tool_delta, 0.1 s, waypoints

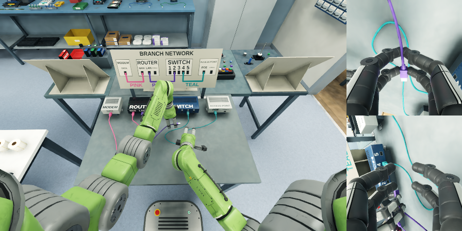R 87 691 373, 18 61 77, -12 79 -60, 25, tips 18 -21 147, 18 20 147, -18 20 146, -18 -20 146. L -9 707 449, 14 98 -13, -16 15 98, 0, tips 19 1 147, 18 -8 148, -18 -12 146, -18 11 146. Base. Head 0 54. Camera 780, 0 81 59, 100 0 0

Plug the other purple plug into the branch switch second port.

R572466513439501508501i500501500m500500500 L492506500486499454501t500471480i500542469m500537476r500463475 B500500500 E502497
